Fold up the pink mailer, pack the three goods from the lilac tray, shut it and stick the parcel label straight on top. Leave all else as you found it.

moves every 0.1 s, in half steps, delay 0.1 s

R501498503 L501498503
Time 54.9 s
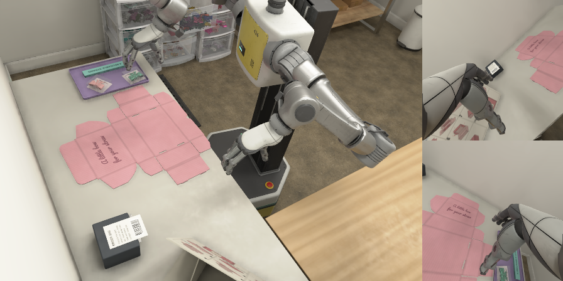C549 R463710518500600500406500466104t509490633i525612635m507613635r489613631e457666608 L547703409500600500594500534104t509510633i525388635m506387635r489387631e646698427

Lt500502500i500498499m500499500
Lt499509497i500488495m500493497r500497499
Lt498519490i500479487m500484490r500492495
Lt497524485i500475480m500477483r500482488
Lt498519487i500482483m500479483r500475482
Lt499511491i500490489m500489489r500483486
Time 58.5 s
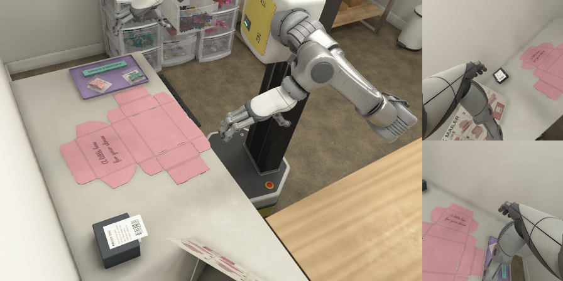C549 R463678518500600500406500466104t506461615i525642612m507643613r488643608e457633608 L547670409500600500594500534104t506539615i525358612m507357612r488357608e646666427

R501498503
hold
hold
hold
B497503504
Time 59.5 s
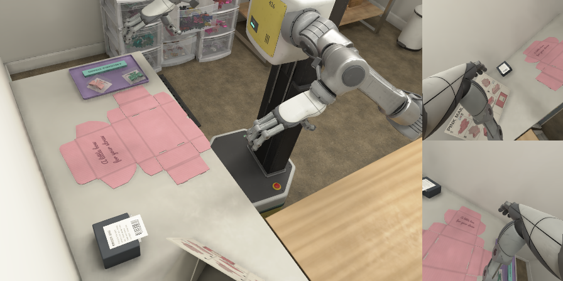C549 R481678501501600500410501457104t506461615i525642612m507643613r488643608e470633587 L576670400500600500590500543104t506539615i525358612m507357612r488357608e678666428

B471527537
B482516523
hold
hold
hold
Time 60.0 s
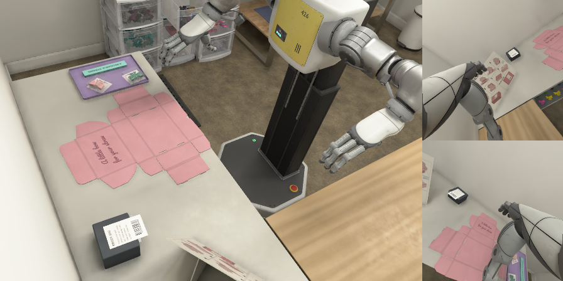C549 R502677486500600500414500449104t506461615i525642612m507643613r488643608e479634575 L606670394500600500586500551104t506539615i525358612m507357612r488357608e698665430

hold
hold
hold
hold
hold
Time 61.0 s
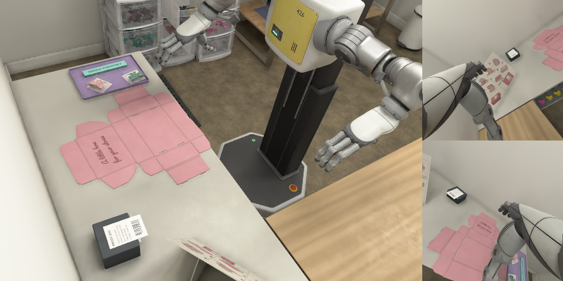C549 R502678485500600500414500449104t506461615i525642612m507643613r488643608e479634574 L605670394500600500586500551104t506539615i525358612m507357612r488357608e698666430

R525514496489504477500e496512505
R539518493485508465500e492520510
R553520487479512452500e491526514
R567514484477518441500e489530517
R576504483475524427500e490532522
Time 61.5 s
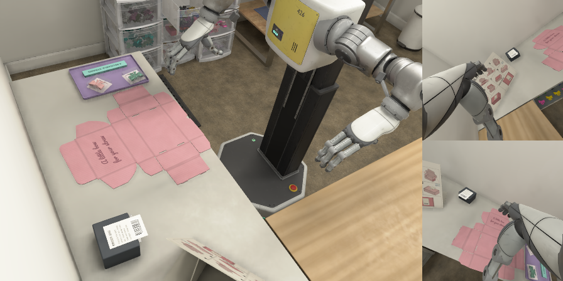C549 R513682482530594486413521454104t506461615i525642612m507643613r488643608e478639577 L605670394500600500586500551104t506539615i525358612m507357612r488357608e698665430

R580490480476532415500e489536526
R577472477477542400500e487546529
R566450475481550389500e488550532
R544432471487556378500e490554535
R513416469493564368500e490558539
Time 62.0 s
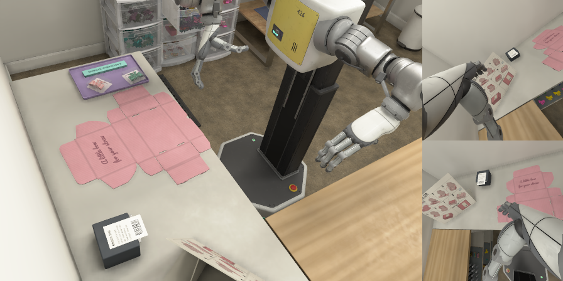C549 R536671472579528445453585475104t506461615i525642611m507643613r488643608e475649585 L605670394500600500586500551104t506539615i525358612m507357612r488357608e698666430

R472408466498572359500e491562543
R429414468503576350500e494560547
R382432472508576343500e497564550
R343460481512578338500e500566547
R310500495513578335500e503566550
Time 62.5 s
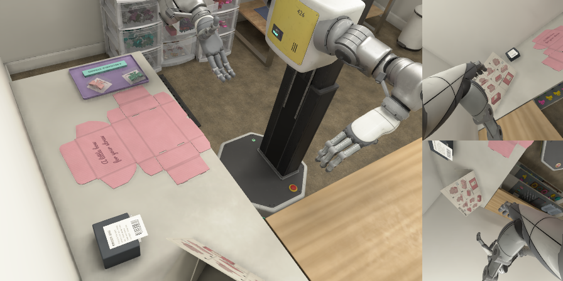C549 R515649462517463409556580478104t506461615i525642611m507643613r488643608e473663597 L605670394500600500586500551104t506539615i525358612m507357612r488357608e698666430

R295544513511580336500e506562549
R289590536511582340500e508560548
R304624561507584347500e510554548
R323656583506586355500e513550547
R352676602504590365500e514546543
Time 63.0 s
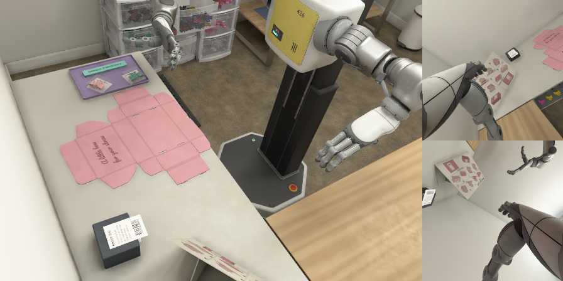C549 R459672470430524433562474426104t506461615i525642611m507643613r488643608e475676610 L605670394500600500586500551104t506539615i525358612m507357612r488357608e698665430

R384688620504592376500e514540543
R419686630505590391500e514534539
R450674633506586407500e514530537
R474658631510582421500e513524530
R494638623513576435500e511520523
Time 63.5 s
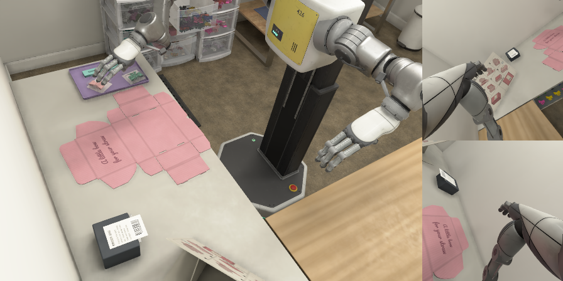C549 R436723504461591485453466418104t506461615i525642611m507643613r488643608e479685622 L605670394500600500586500551104t506539615i525358612m507357612r488357608e698666430

R508614612515566448500e510518519
R516592597513556458500e510516519
R518568579511544470500e506508513
R516548557510532478500
R510528536507520488500
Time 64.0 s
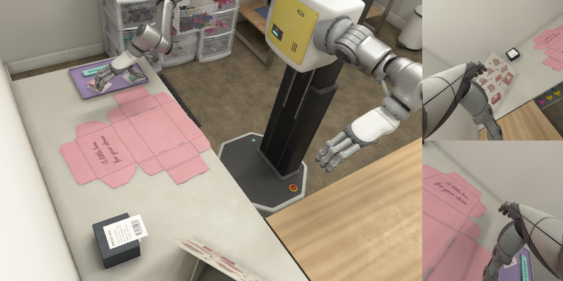C549 R440749530498600506412501453104t506461615i525642611m507643613r488643608e482688627 L605670394500600500586500551104t506539615i525358612m507357612r488357608e698666430

R505512517504508495500
R502502507503502499500
hold
hold
hold
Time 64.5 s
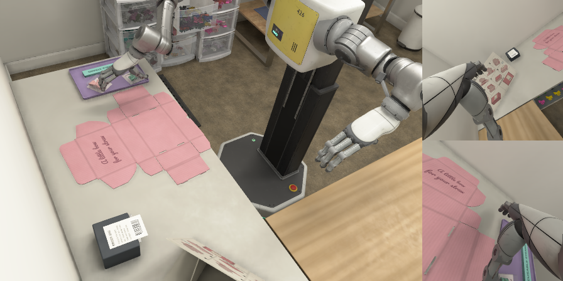C549 R441752533503600508409506459104t506461615i525642611m507643613r488643608e482689627 L605670394500600500586500551104t506539615i525358612m507357612r488357608e698666430

hold
R503496503
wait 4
L499502502
L499508497502496501500
L498518495506492502500e491514495
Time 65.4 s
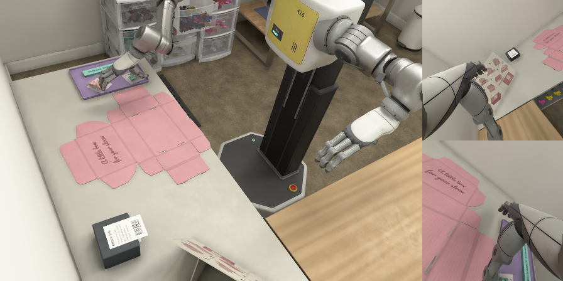C549 R441752533503600508409506459104t506461615i525642611m507643613r488643608e482689627 L604671393500600501586500552104t506539615i525358612m507357612r488357608e698666430

L495528490509490503500e489526494
L490538486510490502500e484532490
L486550484512486502500e479536488
L478560485514484503500e475542487
L471566487516484504500e471548487
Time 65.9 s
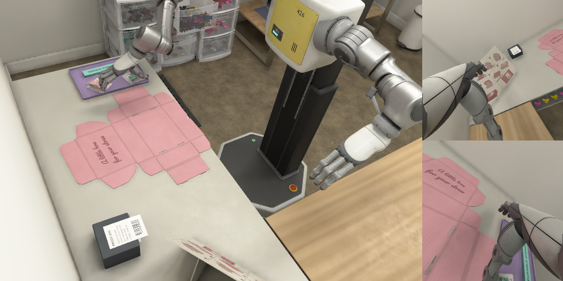C549 R441752533503600508409506459104t506461615i525642611m507643613r488643608e482689627 L601683389497599512579495561104t506539615i525358612m507357612r488357608e694675428

L461576490518482502500e464558487
L451586495519482500500e453560483
L438592501520484499500e445558480
L424596509520484499500e437562481
L412596521518486498500e426564482
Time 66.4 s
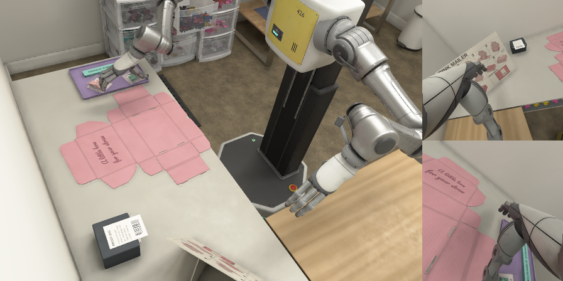C549 R441751533503600508409506459104t506461615i525642611m507643613r488643608e482689627 L586707389495595530569482570104t506539615i525358612m507357612r488357608e681690423

L401596532515488495500e416562480
L391594543513492494500e407558481
L382588555509494493500e400550483
L377580568505496491500e390544486
L376572578501498492500e385536488
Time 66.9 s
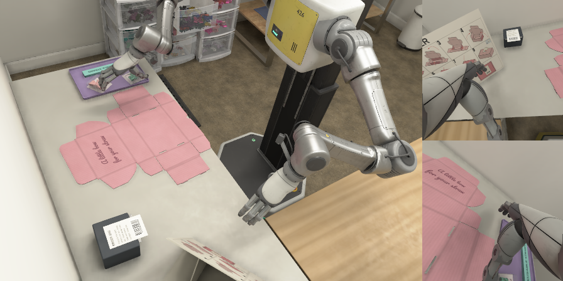C549 R441752533503600508409506459104t506461615i525642611m507643613r488643608e482689627 L556732401499591541561468572104t506539615i525358612m507357612r488357608e656704418

L375564587498500493500e384528492
L380554591494504494500e381516493
L387544593488506493500e382508498
L396536592485506495500e385498501
L406528589482506496500e390490503
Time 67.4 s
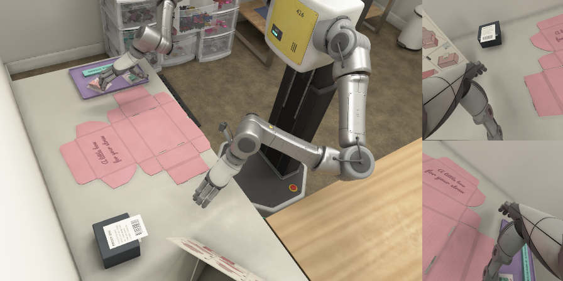C549 R441752534503600508409506459104t506461615i525642611m507643613r488643608e482689627 L523747426509594533561469573104t506539615i525358612m507357612r488357608e625707417

L416522584480508497500e395486507
L427516578478510501500e403482509
L439512569478508503500e413478511
L448508560480508503500e423478513
L456504550482508504500e432476512
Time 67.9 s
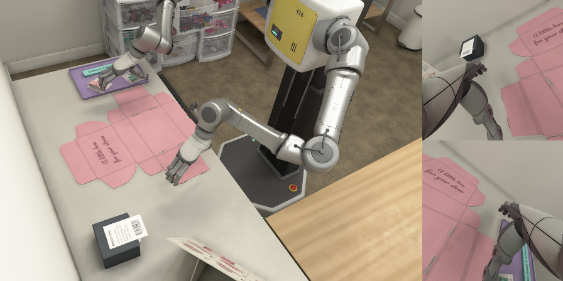C549 R441752534503600508409506459104t506461615i525642611m507643613r488643608e482689628 L506751442511598515566482573104t506539615i525358612m507357612r488357608e601702419

L464502540482508502500e441476510
L473500533484506503500e452478510
L480498525488504504500e465482509
L487498519492504504500e474488508
L492498510495504502500e483492505
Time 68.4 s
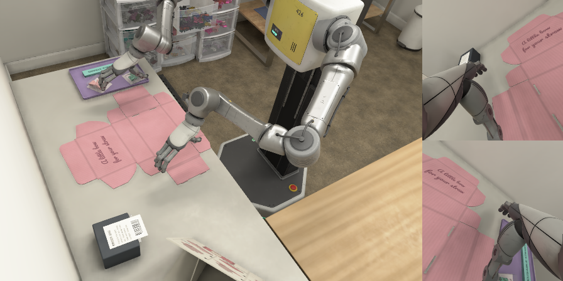C549 R441752534503600508409506459104t506461615i525642611m507643613r488643608e482689628 L499752450509600501570493571104t506539615i525358612m507357612r488357608e590697421

hold
hold
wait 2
L504498501
L506498502
hold
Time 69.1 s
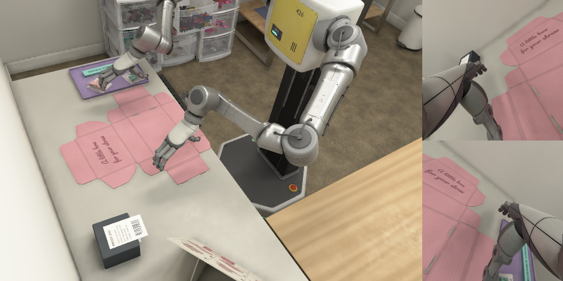C549 R441752534503600508409506459104t506461615i525642611m507643613r488643608e482689628 L498752450509600500571494570104t506539615i525358612m507357612r488357608e589696421

hold
R502528501i500499501m500498501r500500501 L502528501i500501501m500501501r500501501
R502558501t500502501i500496504m500495504r500496504 L500558500500498500500t500498501i500504504m500504504r500504504
R503568499t501506504i500493508m500491508r500492507 L501568503t501494503i500507507m500508507r500508507
R504560499t501508507i500490509m500490509r500490509 L501558504t501492507i500510509m500510509r500510509
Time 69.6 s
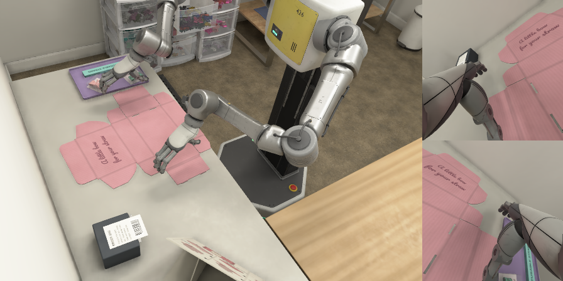C549 R441760534503600508409506459104t506462616i525640614m507640615r489641611e484694626 L498760450509600500570494571104t506538616i525360615m507360615r489359611e590702424

R506548500t501511509i500489509m500489509r500489509 L502546505t501489509i500511509m500511509r500511509e498520512
R506534502t501511508i500489509m500489509r500489509 L505534504t501488508i500511509m500511509r500511509
R504522501t501511505i500489508m500489508r500489508e503510492 L504522501t501488506i500511508m500511508r500511508
R504516499t501508503i500489507m500489507r500489508 L504516501i500511507m500511507r500510508
R503508499i500489507m500489506r500489507 L502508501i500511507m500511507r500510507
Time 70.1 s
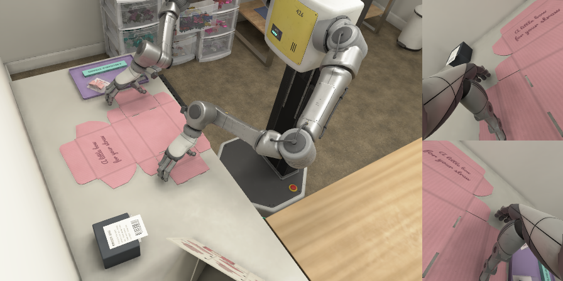C549 R441770534503600508409506459104t507478627i525623629m506622630r489623625e485699625 L498770451509600500570494571104t508521627i525377629m506377629r489377625e590705426

Rt500503501i500495503m500495503r500495503 L502502501t500498500i500505503m500504503r500504503
Rt500504502i500495503m500494503r500495502 Lt500497502i500505503m500505503r500505502
Rt501507504i500496502 Lt501494504m500505502r500504501
Rt501506503
Ri500498501m500497501r500499501 L502502501501500498500t500495501i500502501m500504501r500501501
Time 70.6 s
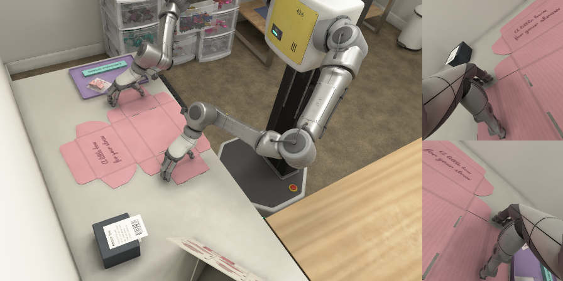C549 R441771533502600508409505459104t508487632i525612635m506617634r489613631e486699625 L498771451508600499570495571104t508513632i525387635m506383634r489387631e590706426

R511502500t500506501i500496501m500494501 L506502500t500493501i500505501m500506501
R522500497t500511502i500494502m500492501 L513500500501502498500t500490502i500506502m500507501
R539498493501502498500t500511502i500494502 L522498497t500490502i500505501m500507501
R551500489501504498500t499496500i500504499m501498501 L532498493503504499500t499503500i500496499m500503501r500501500
R556500486501504498500i500506498 L536500488503506499500t499507499i500493498m500499501
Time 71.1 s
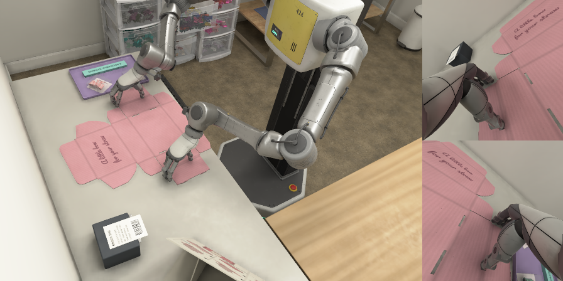C549 R446770532502600507409505460094t510499634i524607636m506611635r489613632e487701625 L501770451508600499571495570095t510502635i525393636m506389635r489386631e593705424

R557500484501504498500i501507498 L537500486i500493498
R555500484501504498500 L534500483501504498500i500498499r500499500
R549500484501504498500e502512482 L533502480501504498500t500501500
R541500487501504498500e500508483 L528502480501504498500i500501500
R533500491i501499500 L523502483
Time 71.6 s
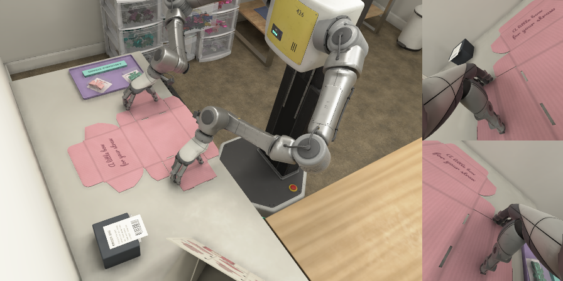C549 R459770528502600507407505464104t509490633i525615634m507614635r489613632e488705622 L509770446508600499574495567104t509510633i525387634m507386635r489386631e602704420

R521500495501502498500i501498501 L517500489501502498500
R511500498 Lm499502500
Ri500498501m500498501
Ri500497501
Lm499503501
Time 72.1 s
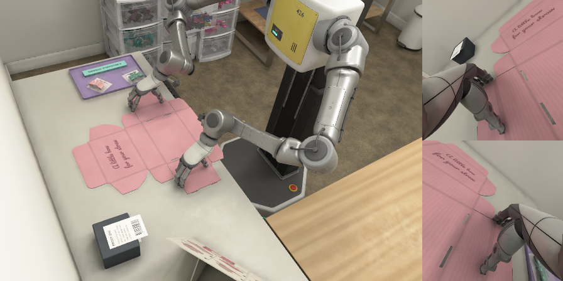C549 R463770527503600507406505465104t509490633i525614634m507614636r489613632e488706621 L512770444509600499575494565104t509510633i525387634m507386635r489386631e604703419

R500486500i500497501m500497500 L504484501t500498501i500501501m500504501r500504500e495488496
R499460497 L505458504t501494501i500505501m500508500r500507500e496474488
R494444487499492497500m500500499 L510440519499502508500t501491501i500508501m500509500r500510500e507478488
R492454469495478496500i500501500m500501500 L526442546495508519500t502490500i500510500m500510499r500510500e522496491
R492472457494468494500m500502500 L536454566492512527500t500500499i500510500m500510500r500511500
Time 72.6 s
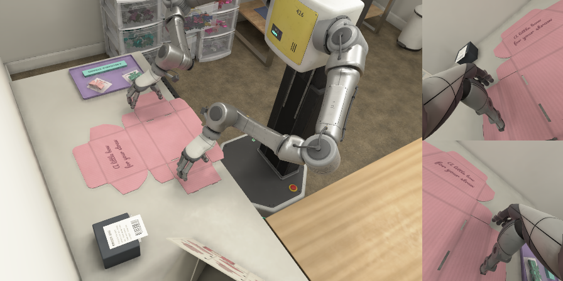C549 R461761522504600506411507455104t509490633i525612635m507612635r489613632e485701621 L515759451499600496578503563085t510499636i525398635m506399635r489399631e607700416

R491488454492466493500m500501500 L541470574493514531500t498516494i500510500m500510500r500511500
R492496452491466495500 L540478578493516531500t498514496i500510500m500511500r500511500
R492502452491464495500 L541482581493516531500t499504500i500510500m500511500r500510500e534542517
R492502452491464495500 L539482580492516533500t501494503i500510500m500511500r500510500e531542520
R492502452489466494500 L540482578492516533500t501490502i500511500m500511500r500511500e530544524
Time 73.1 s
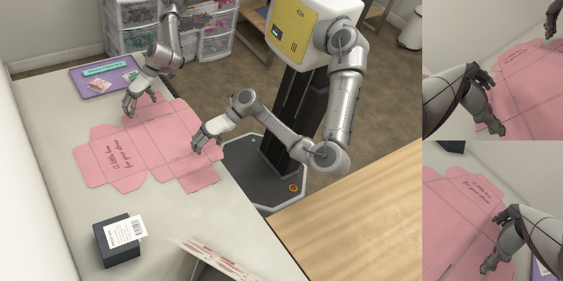C549 R459761509509600501430507429104t509490633i525611635m507613635r489613632e483697616 L524753471469595491581531550078t509509633i525414636m506416635r489416631e616710419

R492502452489466494500 L542482579492516533500t502489501i500511500m500511500r500511500e529546525
R492500452489464494500 L541482581494516534500t501492500i500511500m500511500r500511500e526546529
R492500452491464495500 L539486576494516534500t501492500i500505500m500505500r500505500e526544529
R492500452491466495500 L535492572492516533500t501491500i500506500m500504500r500504500e524538528
R492500452492466493500 L531506562492516533500t502490500e523532525
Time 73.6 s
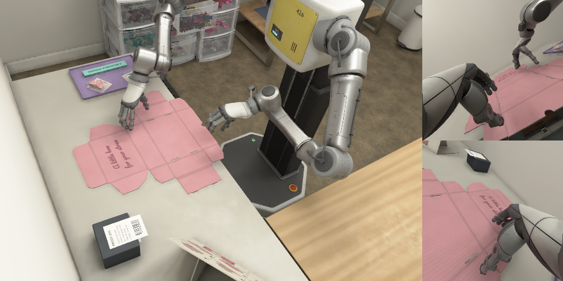C549 R457762497515599498454505411104t509490633i525611635m507613635r489613632e479692606 L532749488444582490574555537052t511495634i525426636m506428635r489428631e623722427

R492500452492466493500 L522524551492516533500t502490500e523524519
R489500454491466495500 L516544538494516534500t502489500e518518515
R490500452491466495500 L511558529494516534500t502489500e510514512
R492500452491466495500 L508566524492516533500t502489500e501516515
R494500453491466495500 L504566523492516533500t502489500e489518517
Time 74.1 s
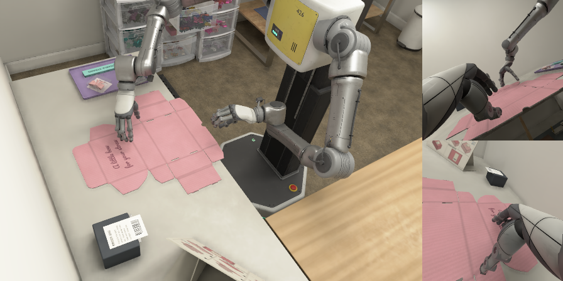C549 R454763484522597496485500401104t509490633i525611635m507613635r489613632e479688588 L535759498420560494557578524033t514479634i525429636m506429635r489429631e627727432

R498498465493474495500 L505564521493516531500t501494500
R502498484496488499500 L504560518492516529500t501495500
L503544516493512521500t500498500i500501500m500501500
L503520510t500494499i500504499m500502500
L501504504500502500500t500498500i501500500m501500500
